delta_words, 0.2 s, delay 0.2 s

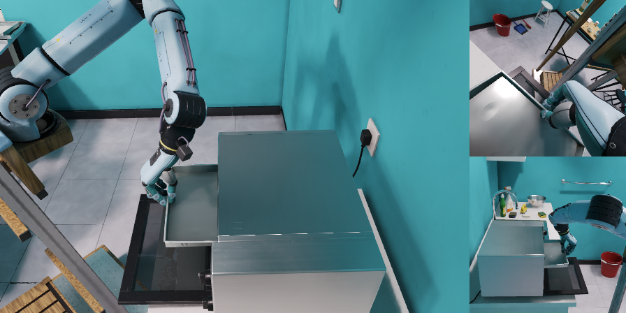R -169 705 679, 23 97 -5, -95 21 -25, 0, tips 16 41 124, 22 53 126, 6 51 124, -12 48 122, -28 49 109. Camera 893, -1 64 77, 100 1 0

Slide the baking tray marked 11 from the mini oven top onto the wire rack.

R right 57 down 32 away 2 tipright 4t504541474i497472484m499490494r501495498l500500500
